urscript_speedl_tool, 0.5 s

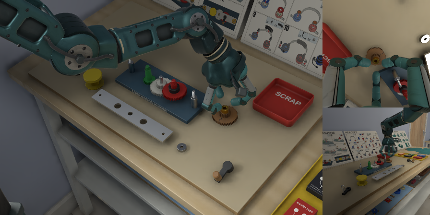R 71 835 790, 0 100 0, -98 0 21, 30, tips 0 -23 137, 20 11 137, -20 12 137. Base. Camera 894, -7 72 69, 100 9 0

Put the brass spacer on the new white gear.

speedl(in_tool([0.000, -0.002, 0.017, 0.00, 0.00, 0.00]), a=5)
rq_move(204)
set_thumb([0.000, 0.000, 0.000])
set_index([0.000, 0.000, 0.000])
set_middle([0.000, 0.000, 0.000])
set_base([0.000, 0.000, 0.000])
